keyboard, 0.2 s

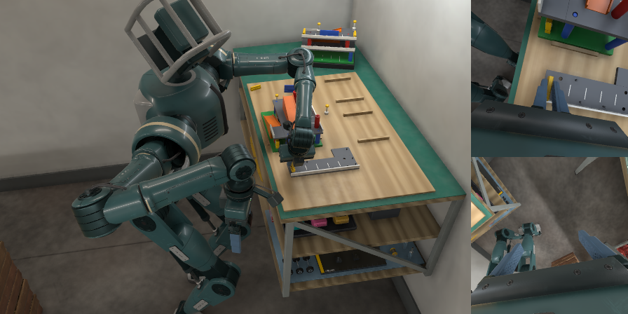R -20 814 675, 0 100 0, -21 0 -98, 110. L 153 1021 1131, -6 88 46, 99 0 14, 11. Base. Camera 1071, -3 66 75, 100 4 0

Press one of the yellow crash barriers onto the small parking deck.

L> a1 f2 w2 q1 x11
